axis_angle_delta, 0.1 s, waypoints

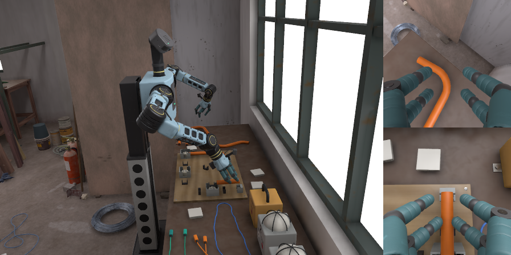R 389 -384 86, 50 0 -87, 0 -100 0, 35, tips 19 -26 131, 19 26 131, -19 14 129, -19 -14 129. L 276 510 120, -32 38 -87, 76 65 0, 42, tips 19 29 131, 19 -29 131, -19 -28 131, -19 29 131. Base. Camera 233 -1665 832, -1 94 -35, 100 -1 -6

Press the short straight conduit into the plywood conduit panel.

right position: -0.1 -0.1 -0.2; rotation: -0.38 0.71 -0.59 0.2; gripper: 3.5; thumb: 0.0 0.0 0.0; index: 0.0 0.0 0.0; middle: 0.0 -1.3 -0.6; ring: 0.0 1.3 -0.6
left position: 0.0 0.1 0.0; rotation: -0.54 -0.71 -0.46 0.1; gripper: 4.2; thumb: 0.0 0.0 0.0; middle: 0.0 0.0 0.0; ring: 0.0 -0.1 -0.1
base: 0.0 0.0 0.0
